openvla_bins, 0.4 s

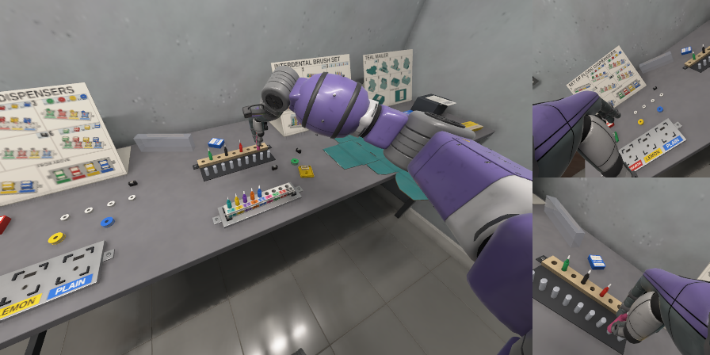R -29 -122 589, -1 69 73, -43 -66 62, 0, tips 15 37 124, 16 59 125, 7 44 64, -10 41 57. L -439 80 88, 0 71 70, 43 63 -64, 96, tips 15 12 123, 21 -106 124, 4 -106 125, -13 -107 122. Base. Head -25 45. Camera 441, 0 -71 -70

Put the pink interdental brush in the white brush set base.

141 180 77 132 129 131 0 128 128 128 128 128 128 128 129 127 128 128 128 128 128 128 128 128 128 255 128 128 128 128 128 128 128 128 128 128 128 128 128 128 128 128 128
